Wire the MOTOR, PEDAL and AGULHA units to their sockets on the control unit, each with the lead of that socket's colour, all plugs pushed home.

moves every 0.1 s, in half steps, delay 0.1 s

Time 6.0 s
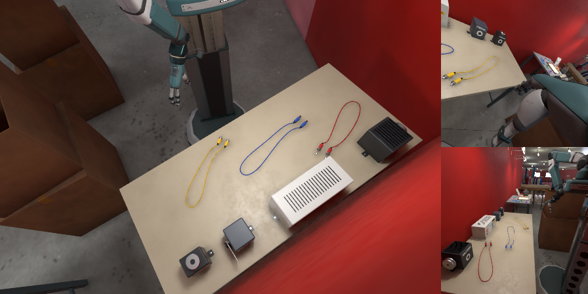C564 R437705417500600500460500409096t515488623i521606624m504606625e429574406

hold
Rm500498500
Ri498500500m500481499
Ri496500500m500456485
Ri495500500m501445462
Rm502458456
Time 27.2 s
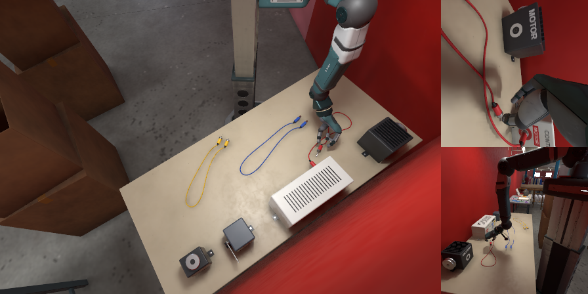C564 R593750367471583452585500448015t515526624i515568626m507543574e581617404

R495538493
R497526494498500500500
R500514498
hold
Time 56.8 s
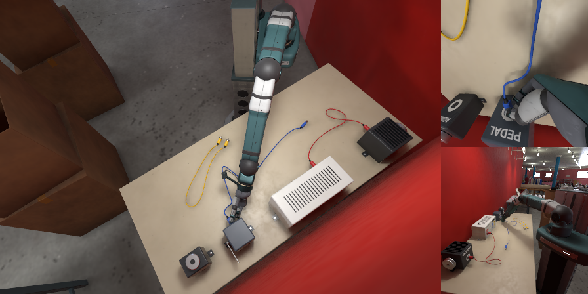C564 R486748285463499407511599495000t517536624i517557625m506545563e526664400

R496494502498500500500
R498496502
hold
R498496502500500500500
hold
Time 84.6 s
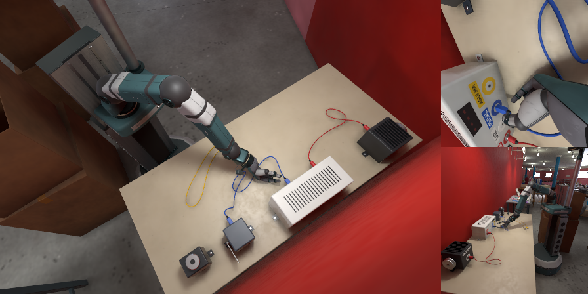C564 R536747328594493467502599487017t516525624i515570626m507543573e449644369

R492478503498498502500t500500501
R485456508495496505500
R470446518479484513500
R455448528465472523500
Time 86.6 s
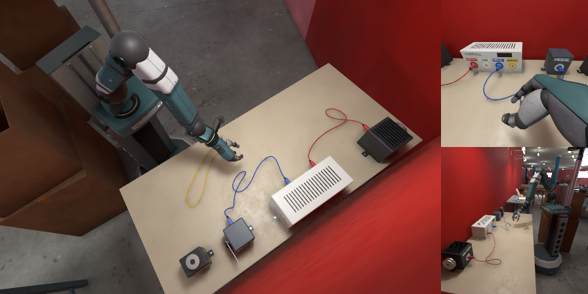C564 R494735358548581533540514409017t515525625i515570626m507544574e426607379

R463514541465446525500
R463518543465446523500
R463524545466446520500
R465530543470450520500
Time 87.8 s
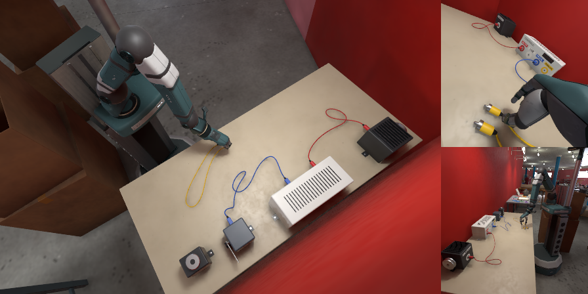C564 R479746372509599515585500447017t515525625i515570626m507544574e430609383

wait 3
R508520515500496500500t500501500i500498500
R514542528500492500500t500502499
R513550526500492500500t500501500
R508544517
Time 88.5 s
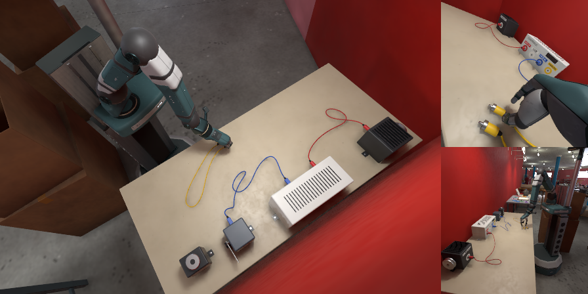C564 R481750375508599515586500450015t516525625i515568626m507544574e434613383

R501526508
R501510504
hold
Rt499506500i500494500
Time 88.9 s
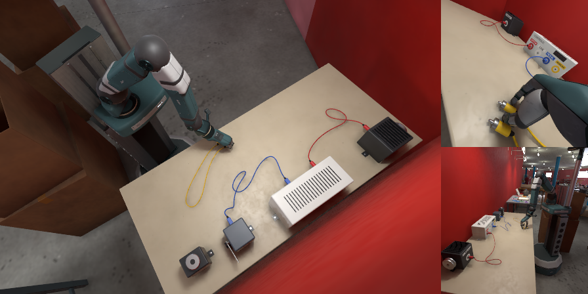C564 R482756377508598515587500451015t516526625i515568626m507544574e439618383

hold
Rt500506500i501493500
Rt500506500i501493500
Rt500505500i500493500
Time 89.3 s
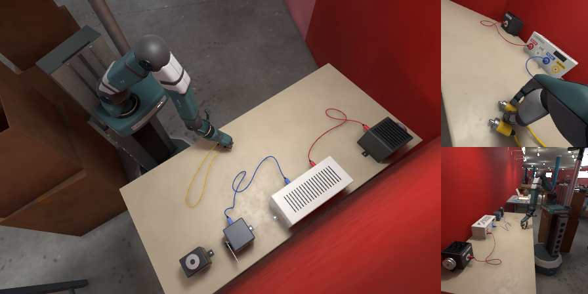C564 R482756377508598515587500451006t515532625i516561626m507544574e439618383

Rt500502499i500497499
Rt501506497i501493497m500500499
Rt501511496i502489495m500500497
Rt501513496i502488496
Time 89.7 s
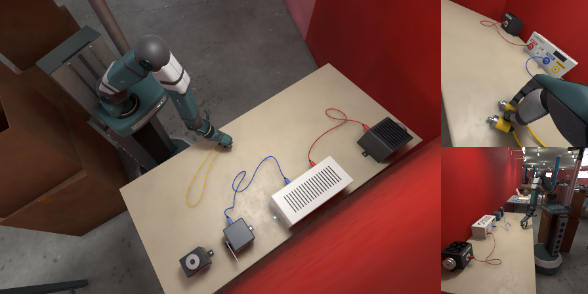C564 R482756377508598515587500451004t515532625i516559626m507544574e439618383

Rm500500497
Rm500500497
Rm500500497
Rm500500497
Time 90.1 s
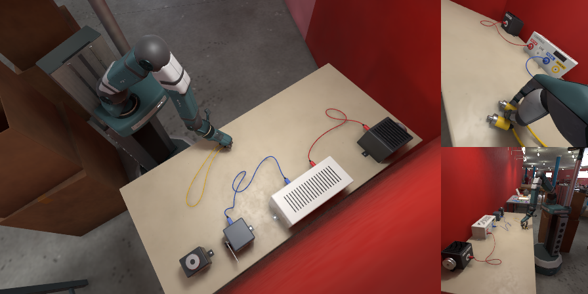C564 R482756377508598515587500451003t515533624i516559626m507544570e439618383

hold
R497488492500502500500m500500497
R491470479500506500500
R477456448504518499500
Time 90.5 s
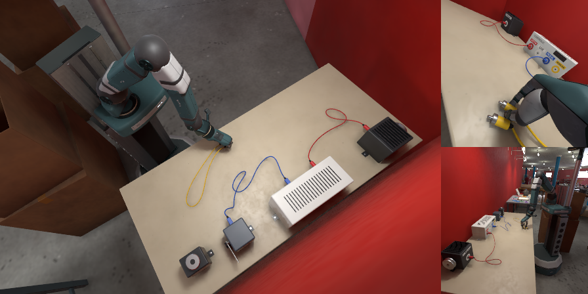C564 R481755376508598515587500451003t515533624i516559626m507544566e436615383

R461454414508536503500m500500497
R454462391517550504500
R451472383523560505500
R449480384527564507500
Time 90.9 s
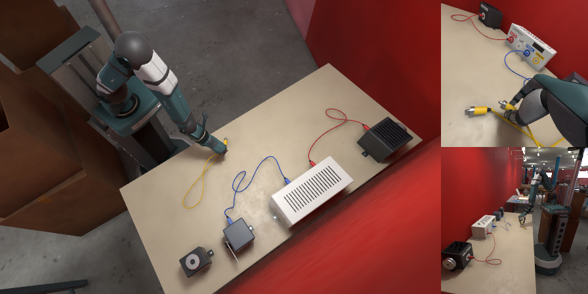C564 R474746359512597521570507429003t515533624i516559626m507544563e425608375

R449486384527566507500
R449490386527566505500
R449492388527566503500
R449494390527566503500
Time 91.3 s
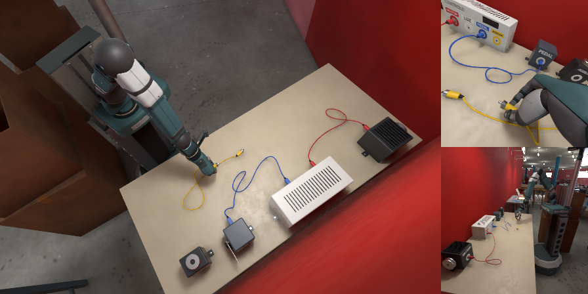C564 R465743338521592532530525408003t515533624i516559626m507544563e416607366

R447496388527566503500
R447498388525566503500
R447500388525566503500
R447500386525568503500
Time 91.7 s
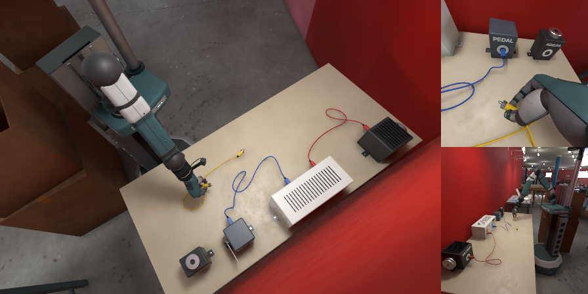C564 R457742316536586536486543411003t515533624i516559626m507544563e411609356

R449502384525568503500
R448504380523568503500
R447506374523568503500
R451510373521562503500
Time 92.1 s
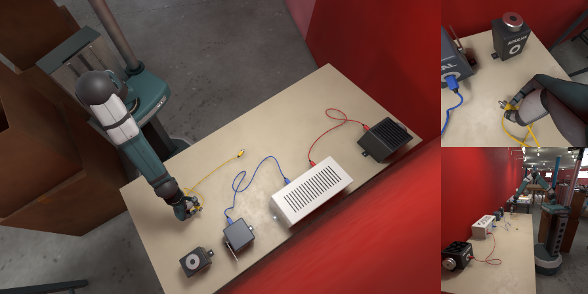C564 R447742292551581529447556437003t515533624i516559626m507544563e406617344

R456514375517554504500
R468516395510538503500
R484516425504520501500
R497512458
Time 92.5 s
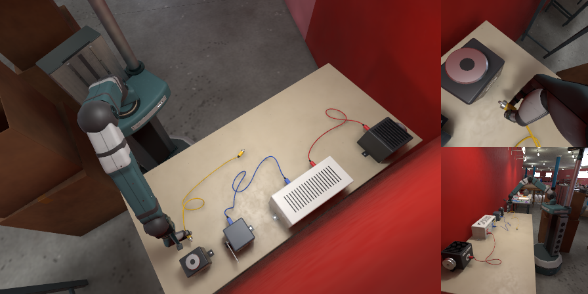C564 R440745269557580520429560463003t515533624i516559626m507544563e404628335

hold
hold
R500500500
hold
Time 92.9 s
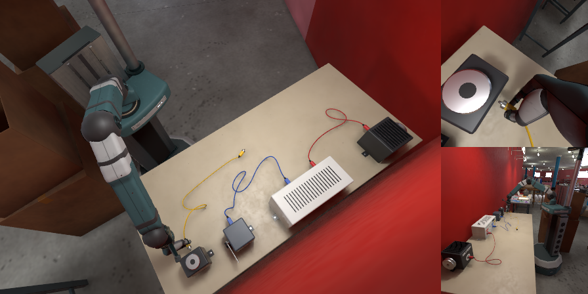C564 R440746264557580519428560465003t515533624i516559626m507544563e404632332

hold
hold
hold
hold
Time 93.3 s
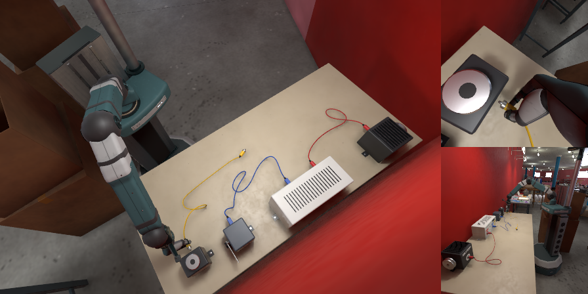C564 R440746264557580519428560465003t515533624i516559626m507544563e404632332

hold
hold
hold
hold
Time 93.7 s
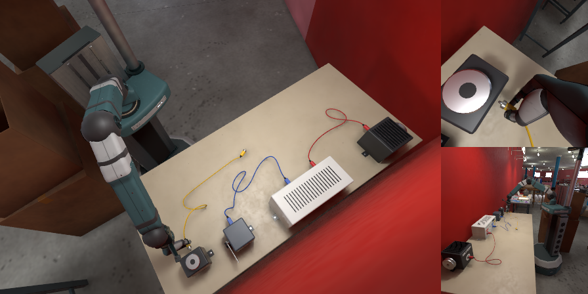C564 R440746264557580519428560465003t515533624i516559626m507544563e404632332

hold
R505500491496496499500
R508500485494494499500
R508500485496494499500
R506500487
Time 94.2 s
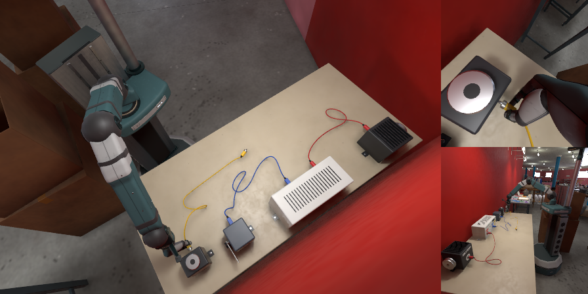C564 R441746262557580519429560462003t515533624i516559626m507544563e404633331

R507500489
R507500489
hold
hold
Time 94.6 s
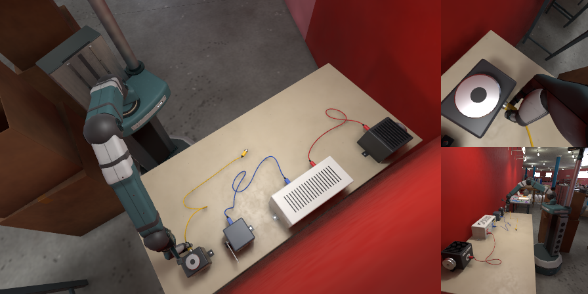C564 R442746260557580519430560461003t514534624i516559626m507544563e404635331

hold
R509496491t504511497m500501499
R514494484t505518494i504481492m500501500
R518496480t506525490i505474488
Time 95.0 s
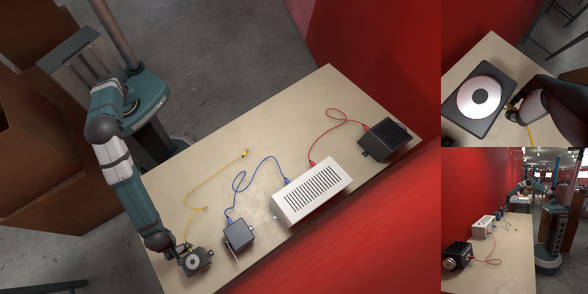C564 R442746260557580519430560461003t513534624i516559626m507545563e404635330

R516498480
Ri504473487
hold
R509498493t508523491
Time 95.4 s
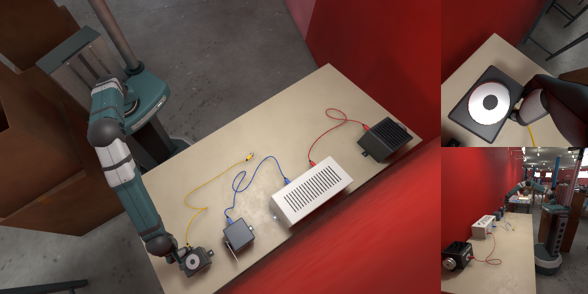C564 R444746257557580519430560462001t512536623i516559626m507545563e405638329

hold
hold
hold
R511498493
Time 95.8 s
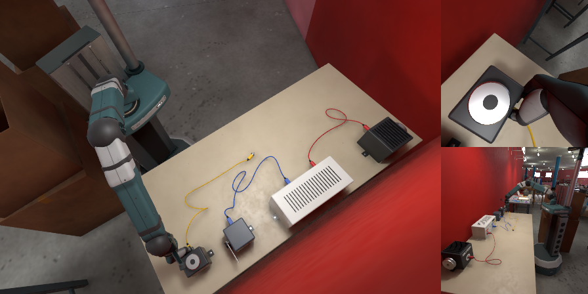C564 R444746257557580519430560462001t512537623i516560626m507545563e405638329

R511496494
R513496494
R511496493t508521491
R507496491
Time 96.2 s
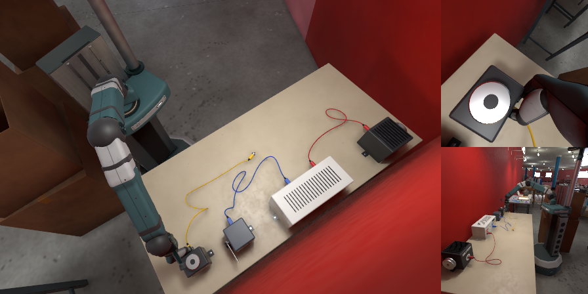C564 R444746257557580519430560462000t512538623i515561626m507545563e405638330

R505498489
R505500489
hold
R507502491
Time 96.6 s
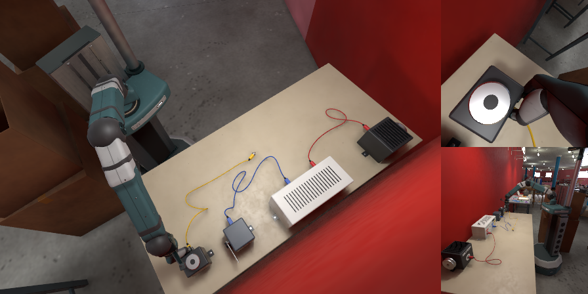C564 R444746257557580519430560461001t512537623i515560626m507545563e405638329

R509504493t509522491
R511504493
R513502494
R513500494t505523490
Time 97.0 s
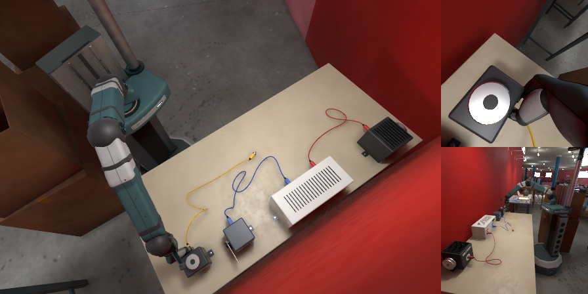C564 R444746257557580519430560461001t513537623i516560626m507545563e405638329

R511500493
R509498493
hold
hold
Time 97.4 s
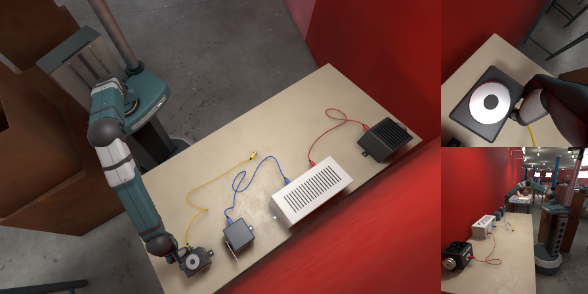C564 R444746257557580519430560462000t512537623i515560626m507545563e405638329

R504500499
R499500506
R499500508
hold
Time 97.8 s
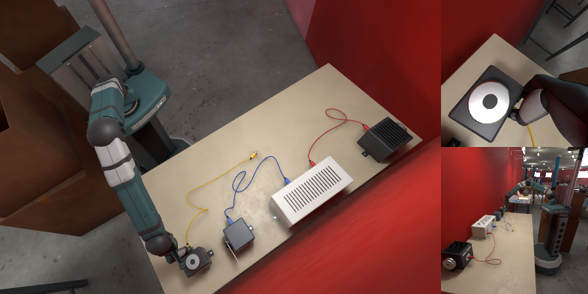C564 R444746258557580519430560461001t514537623i516560626m507545563e405636330

hold
hold
hold
hold
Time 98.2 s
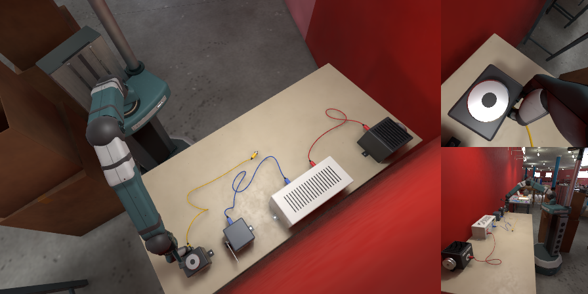C564 R444746258557580518430560461001t514537623i516560626m507545563e405636330

hold
hold
R504500498t504525489i506470486
R507502493t504526488i506470485
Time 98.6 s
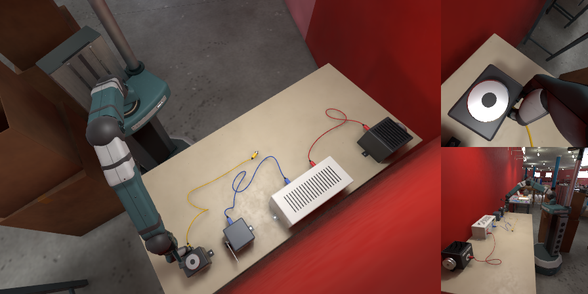C564 R444746258557580518430560461001t514537623i516560626m507545563e405636330

R509502489t504526488
R510502487i506469485
R510502487
hold
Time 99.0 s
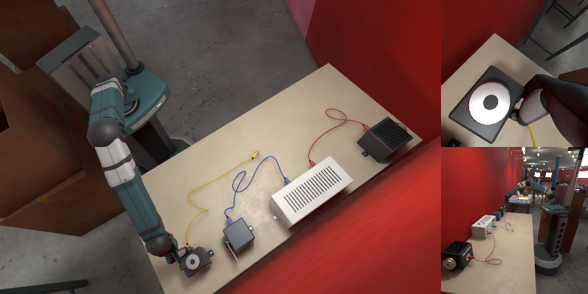C564 R444746257557580519430560462000t511537623i515560626m507545563e405638329

hold
hold
R507502493
R504502499t507521492i505474489
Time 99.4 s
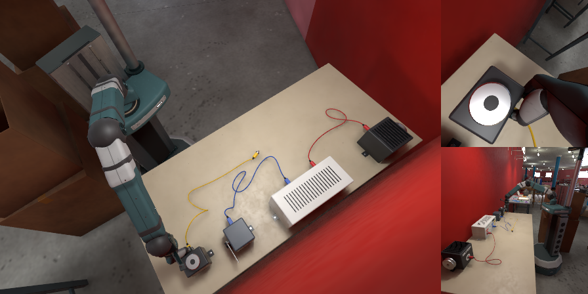C564 R444746257557580519429560462000t511537623i515560626m507545563e405638329

R501502504t506517494i504477491
R501502506t504512496i503484494
R501502506t500505498i501494498
Rt498500500i499501500
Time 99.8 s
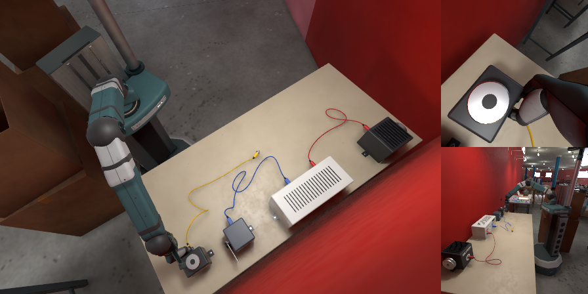C564 R444746258557580519430560461001t513537623i516560626m507545563e405637330

Rt498498500i499503500
Rt498496500i499504500
Rt501491500i500507499m500498503
Rt502491500m500499503
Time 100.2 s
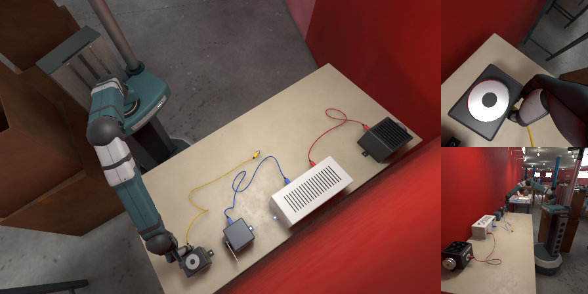C564 R444746258557580519430560461005t512534623i515564626m507545563e405636330

Rt503494501i500502500m499499507
Rt502498501m499500506
Rm500500504
R498496500t501499500i500500499m500500502
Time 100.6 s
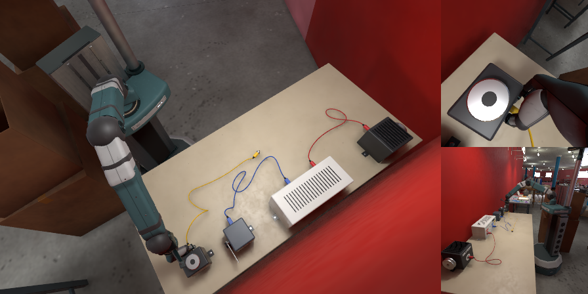C564 R444746258557580519430560461015t514526624i515568626m506544570e405636330

R488484500500502500500m500500502
R476468501500504500500i500501500m500500502
R470462502500506500500t500499500m500500502
R474464501m500500502
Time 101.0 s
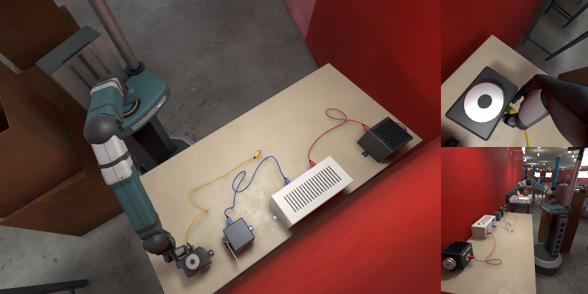C564 R441742258558580517429560462016t515525624i515569625m506544572e403632332

R484478500
hold
hold
hold
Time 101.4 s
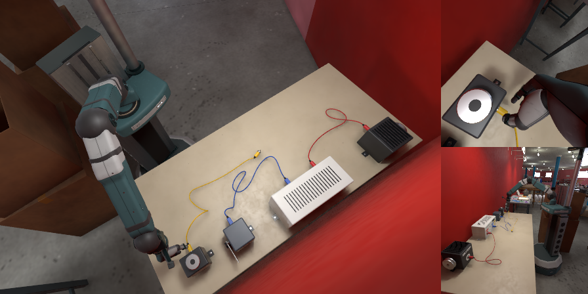C564 R438738258558580517429560463016t515525624i515569626m506543574e401630332

hold
hold
R500500500500502500500
hold
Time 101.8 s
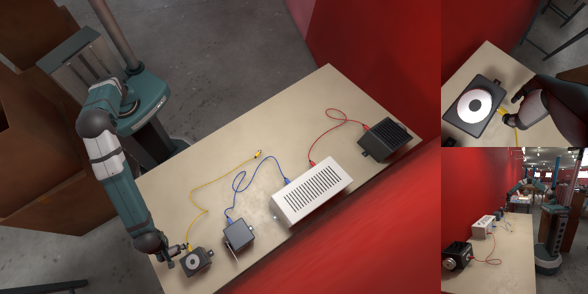C564 R438738258558580517429560463016t515525624i515569626m506543574e401630332

R505486509500498500500
R517468520498492500500
R538460547494478499500
R564462576488462498500
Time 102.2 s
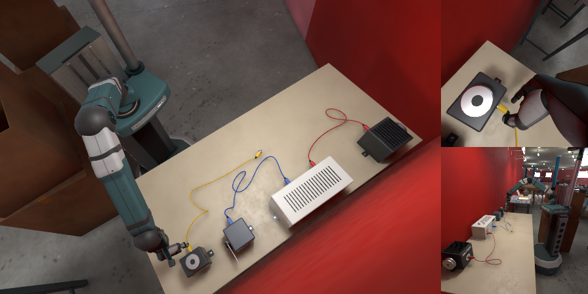C564 R439735260558580517429559462016t515525624i515569626m506543574e402627334

R583470600481448496500
R591480609479440497500
R593490613477436497500
R595496613475436497500
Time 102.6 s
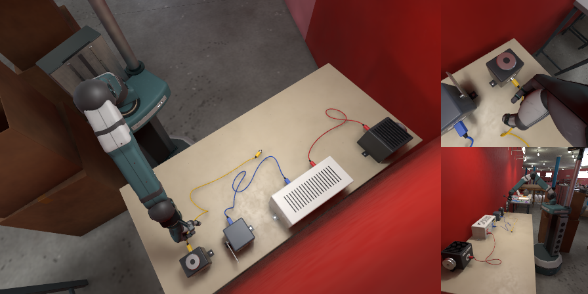C564 R454729279552581526449554434016t515525624i515569626m506543574e406615347

R595502613473434495500
R595504615473434495500
R597510614473434495500
R600512616473434495500
